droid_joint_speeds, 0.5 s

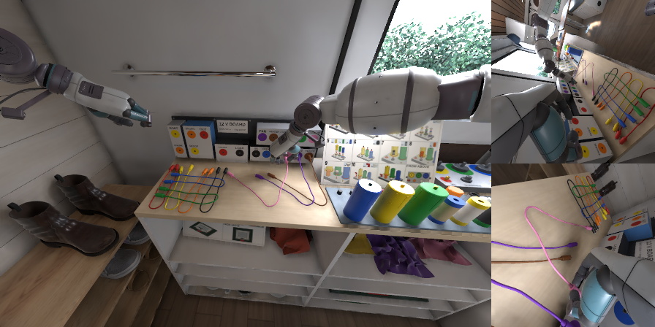R joints 147 40 -121 96 98 -46 -44, 843 -176 53, 39 -36 -85, 9 93 -35, 0, tips 24 43 134, 27 72 135, 9 56 79. L joints 129 74 -77 106 116 -57 -79, 757 336 254, 65 -6 -76, 8 100 0, 14, tips 24 -34 133, 26 -83 135, 9 -54 93. Torso joints 288. Base. Head 0 35. Camera 264 0 453, 81 0 -58, 0 -100 0

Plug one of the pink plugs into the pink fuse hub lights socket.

[-0.01, 0.00, 0.01, -0.04, 0.04, -0.07, -0.05, 1.00, -0.002, -0.020, 0.012, -0.005, 0.018, 0.012, 0.000, 0.000, -0.002, 0.00, 0.00, 0.00, 0.00, 0.00, 0.00, 0.00, 0.88, 0.000, 0.000, 0.000, 0.000, 0.000, 0.000, 0.000, 0.000, 0.000, 0.000, 0.000, 0.000, 0.000, 0.00, 0.00]
